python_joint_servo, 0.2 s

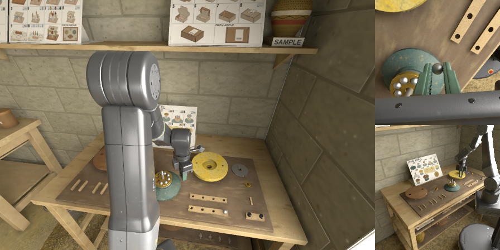R joints 36 30 105 0 45 60, 336 -283 132, 0 0 -100, -99 10 0, 17. Torso joints 468. Base. Camera -93 -48 730, 72 -44 -54, -52 -85 0
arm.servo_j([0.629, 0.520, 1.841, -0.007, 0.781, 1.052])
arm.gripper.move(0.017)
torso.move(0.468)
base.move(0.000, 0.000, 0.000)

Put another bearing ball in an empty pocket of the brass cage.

arm.servo_j([0.504, 0.496, 1.811, -0.002, 0.837, 1.115])
arm.gripper.move(0.012)
